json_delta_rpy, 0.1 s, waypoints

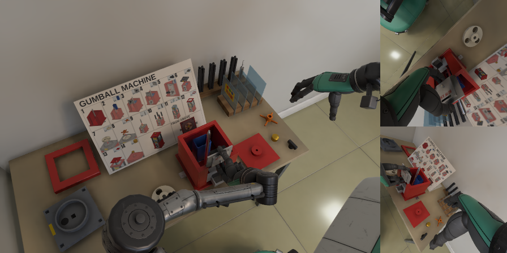R 428 -301 318, 0 1 -100, 91 42 1, 96, tips 15 -12 123, 21 106 124, 4 106 125, -13 107 122, -28 104 102. L 477 -32 179, 98 -9 -19, 19 -1 98, 63, tips 15 -8 124, 24 -86 126, 6 -86 125, -10 -43 56, -22 -42 51. Base. Camera 198 247 925, 48 -29 -83, -50 -86 1

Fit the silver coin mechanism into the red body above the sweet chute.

{"right": {"position": {"x": -0.1, "y": 0.2, "z": 1.0}, "rotation": {"roll": 0.0, "pitch": 0.0, "yaw": -0.2}, "thumb": {"thumb_x": 0.0, "thumb_y": 0.1, "thumb_z": 0.0}}, "left": {"position": {"x": -0.6, "y": 0.4, "z": -0.9}, "rotation": {"roll": 0.0, "pitch": 0.1, "yaw": 0.1}, "grip": 0.50, "thumb": {"thumb_x": 1.1, "thumb_y": -29.3, "thumb_z": -3.8}, "index": {"index_x": -1.1, "index_y": 14.7, "index_z": -1.0}, "middle": {"middle_x": -1.1, "middle_y": 17.4, "middle_z": -3.1}, "ring": {"ring_x": -0.3, "ring_y": 0.5, "ring_z": 0.1}, "little": {"little_x": 0.6, "little_y": 0.5, "little_z": 0.4}}, "base": {"forward": 0.1, "left": 0.4, "turn_left": 0.0}}
